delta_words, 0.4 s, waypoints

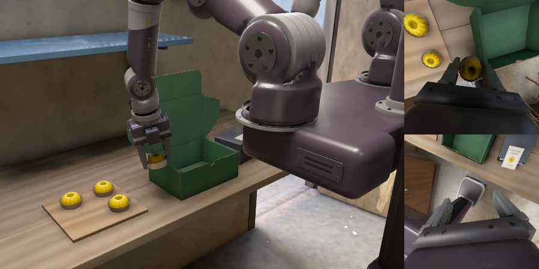R 217 214 1007, -27 95 -15, 25 22 94, 94. L -117 418 901, 11 97 22, 94 -17 28, 53. Base. Camera 538, 0 36 93, 100 0 0

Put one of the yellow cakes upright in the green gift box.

R right 1 away 1 L right 116 up 1 away 113 tipnear 7 cw 17 tipleft 6 close 1
